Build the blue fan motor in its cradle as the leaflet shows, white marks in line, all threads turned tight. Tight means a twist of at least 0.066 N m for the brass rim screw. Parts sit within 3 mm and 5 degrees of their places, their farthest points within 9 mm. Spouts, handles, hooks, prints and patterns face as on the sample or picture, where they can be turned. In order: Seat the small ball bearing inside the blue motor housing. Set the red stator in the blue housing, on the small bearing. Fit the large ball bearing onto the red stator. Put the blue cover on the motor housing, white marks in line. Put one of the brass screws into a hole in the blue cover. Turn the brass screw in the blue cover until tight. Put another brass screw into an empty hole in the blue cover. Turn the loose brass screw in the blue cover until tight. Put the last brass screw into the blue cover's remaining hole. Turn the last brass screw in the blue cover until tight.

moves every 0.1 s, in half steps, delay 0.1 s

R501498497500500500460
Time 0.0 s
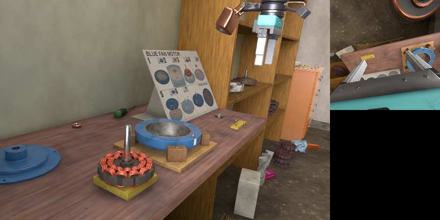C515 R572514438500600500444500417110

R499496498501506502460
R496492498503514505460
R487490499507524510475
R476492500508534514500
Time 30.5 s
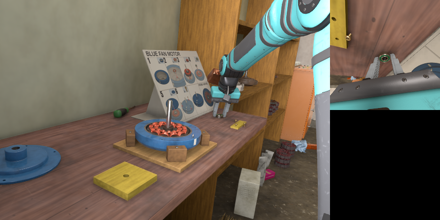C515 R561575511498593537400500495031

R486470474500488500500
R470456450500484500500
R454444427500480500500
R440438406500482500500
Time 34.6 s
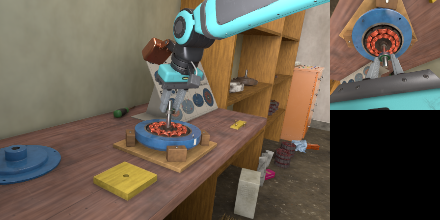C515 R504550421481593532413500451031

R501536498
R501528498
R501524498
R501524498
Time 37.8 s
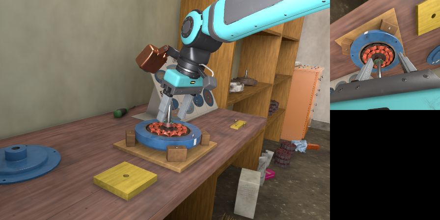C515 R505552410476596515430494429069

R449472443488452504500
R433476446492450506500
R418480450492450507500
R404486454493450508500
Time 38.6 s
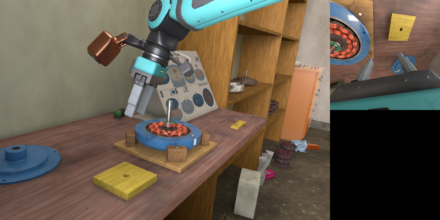C515 R480546394470595490477483404069

R356510473501460508500
R354512474504464508500
R354512475508466506500
R353514478510466507500
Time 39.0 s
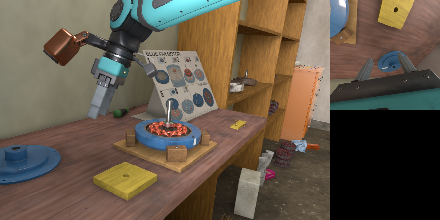C515 R458548390470594484499482402069

R353516479511464507500
R358518478513460510500
R368518479514456509500
R389518483514454510500
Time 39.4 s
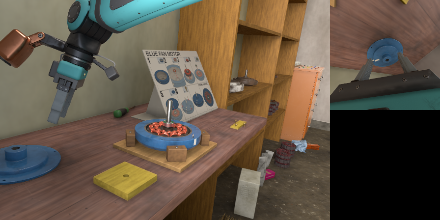C515 R436550387470594483519489403069

R411516488514456509500
R441516491513460510500
R466512493512466508500
hold
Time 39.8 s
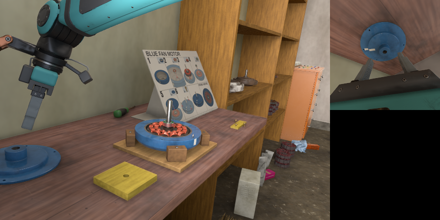C515 R423553385470594483542497409069

hold
hold
R500498500
hold
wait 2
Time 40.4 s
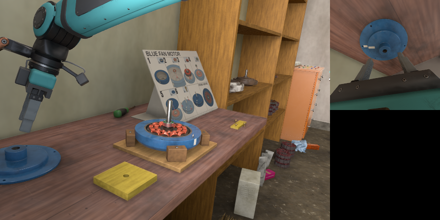C515 R421554385470594483548500412069

hold
R503498499
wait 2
R498510499
R495522497
R488542492
R483556489
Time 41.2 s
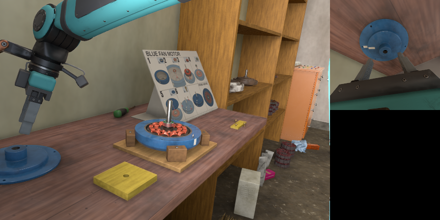C515 R421556385470594484548500412069

R480564487
R480562487
R483554489
R487542491
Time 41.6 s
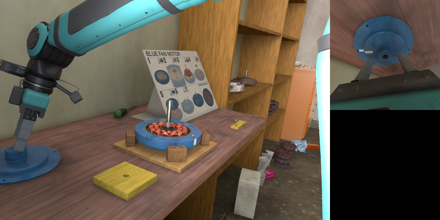C515 R418566383470594483548500412069

R492528494
hold
hold
hold
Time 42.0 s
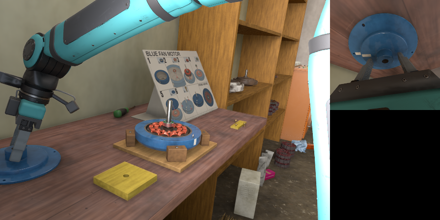C515 R416570382470594483548500412069

hold
R503498499500498500460
R503498499500498500460
R503498499500500500460
R501496498500500500460
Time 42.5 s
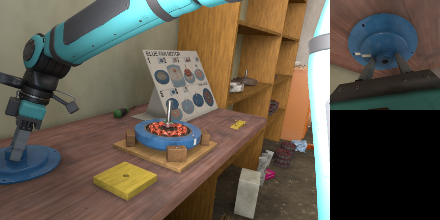C515 R416571382470594483548500412045

R501496498500502500490
R500490500500508500490
R502480501500518500490
R507470504499532502500
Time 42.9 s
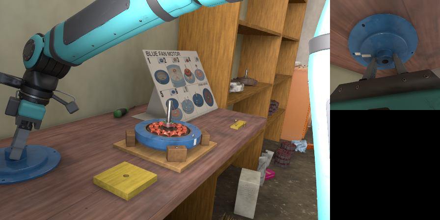C515 R416570382470594484547500412042

R510462506501542503500
R517458510501548503500
R522454513502552501500
R532454518500552500500
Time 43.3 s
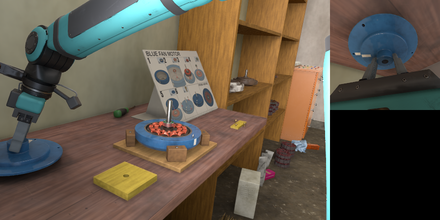C515 R418565383466594491526500404042

R538454519500552500500
R546452522500552500500
R552452524502552500500
R561450527502552500500
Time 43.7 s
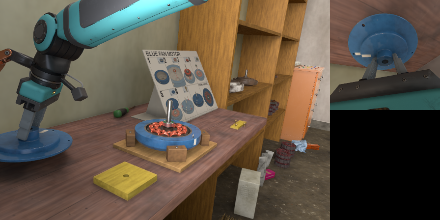C515 R422560386465594499502500400042

R569450531502552500500
R577450534500552500500
R584448536500552500500
R592448540500552500500
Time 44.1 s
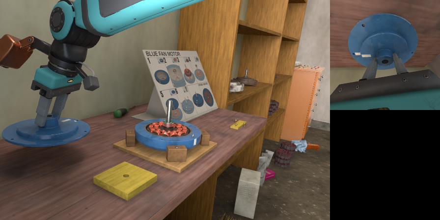C515 R433552391467594510471500404042

R598446542500554500500
R604446545502552499500
R608446546502552499500
R602450542502550499500
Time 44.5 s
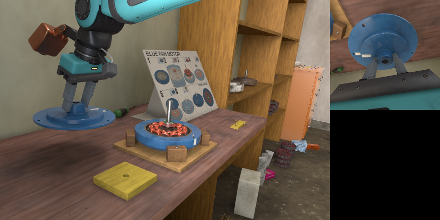C515 R446545397470594518448499414042

R598454539502548499500
R599456540502548499500
R603456543500548500500
R607454545500550500500
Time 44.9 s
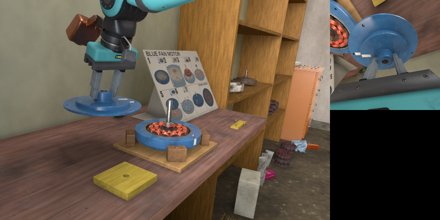C515 R461538404476594525428500431042

R609456542500552500500
R603460541501552499500
R599466539501552498500
R589472535501552498500
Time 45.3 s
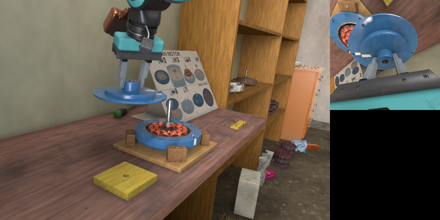C515 R479531411484594531410499456042

R585476532501552498500
R577480528501552498500
R570484525501552498500
R562490522500552500500
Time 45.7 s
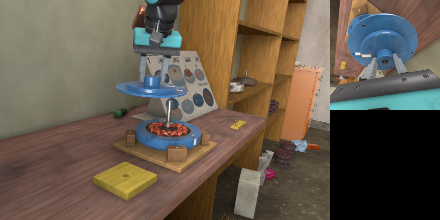C515 R492528417494594534402500483042

R555496519500552500500
R548502516500552500500
R539508512500552498500
R532514509500554498500
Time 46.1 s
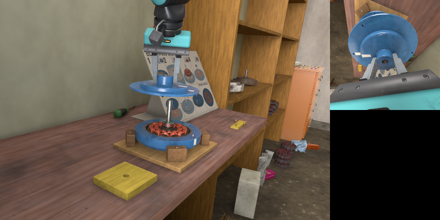C515 R501528420503594534401499511042

R524518505500552498500
R518520502500546500500
R512520500502538500500
hold
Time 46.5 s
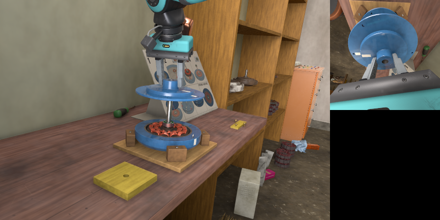C515 R504531421512594532406500534042

R504506499500514500500
hold
R502498499500502500500
hold
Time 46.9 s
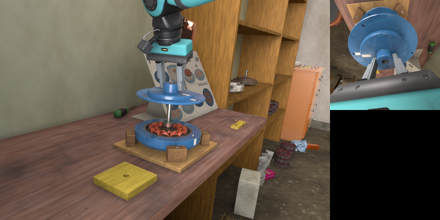C515 R505533421515594531411500545042

R501496497
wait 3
R499496496
hold
hold
R501496497
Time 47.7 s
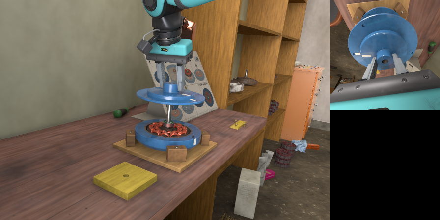C515 R505533421515594531410500545042

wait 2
R501508497
R501520497
R501534497
R501542497
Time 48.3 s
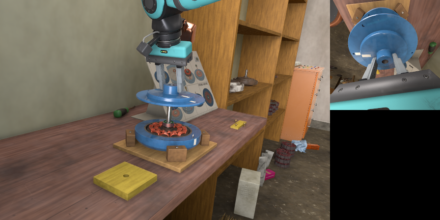C515 R505534421515594531410500545042

R501540497
R499534498
R501532497
R501534497
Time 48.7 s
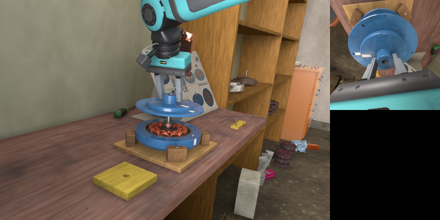C515 R505541421516594531410500545042

R501538497
R501542497
R501544497
R499542498
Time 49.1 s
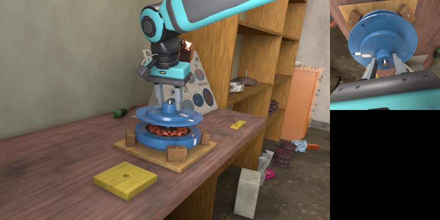C515 R505548421516594531411500545042

R501536497
R501528497
R501522497
R501518497
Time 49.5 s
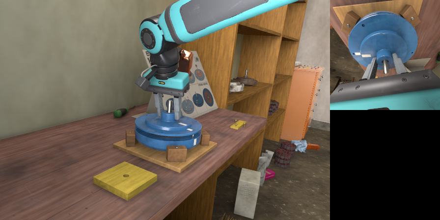C515 R505554421515594531410500545042

R502520499
R502524499
R503528501
R503534501
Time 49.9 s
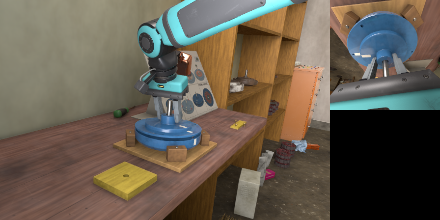C515 R505555421517593531411502545042

R503540503
R504546505
hold
R504542505
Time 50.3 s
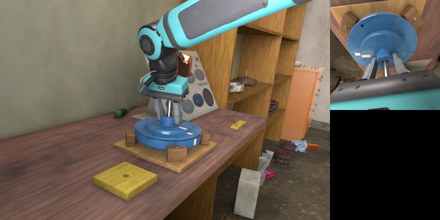C515 R505556421516593533411500545042

hold
hold
R503520501
R502502499
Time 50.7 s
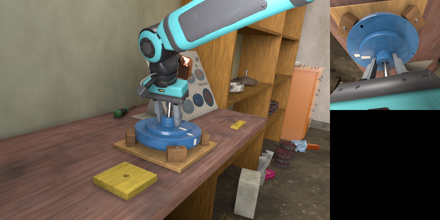C515 R505558421516593532411500545043

R501494497
R500490496498500501525
R500488496
hold
R503490497
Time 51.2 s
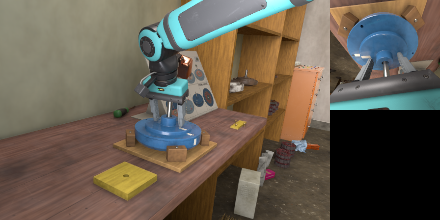C515 R505557421516594531411500545068

hold
hold
hold
hold
R499486498500496500500
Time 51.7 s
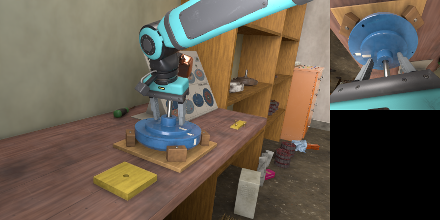C515 R505557420516594531411500545068

R500472500500492500500
R503442501502484499500
R508416505502476499500
R518398515502466499500
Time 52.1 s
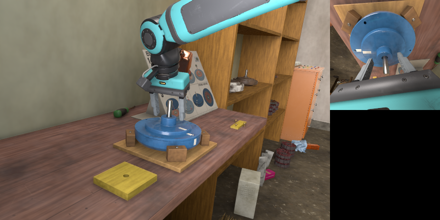C515 R505552421514594532409500540068

R531394526500458500460
R549408539501452498460
R565428552501452496463
R583456566503452494500
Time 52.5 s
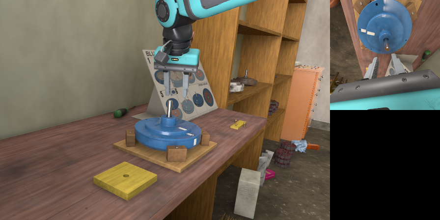C515 R510537425508594535402501519028

R597482578501454492500
R606508584502456492500
R609526585502460492500
R609542584503464492500
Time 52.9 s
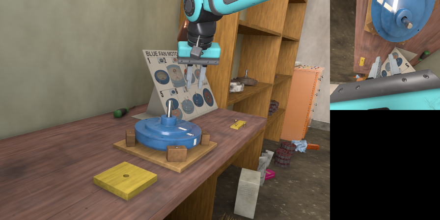C515 R524534437502593536400504495022

R607550582503468492500
R606556582502474490500
R606560581503478490500
R607562580501480490500
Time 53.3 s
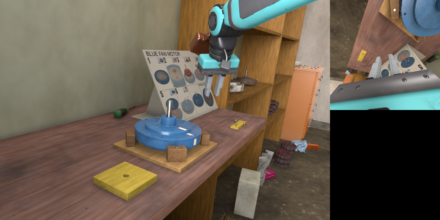C515 R540542450500593537403508478022

R606562577501480492500
R605564578502476490500
R603564577502474490500
R597562572501470487500
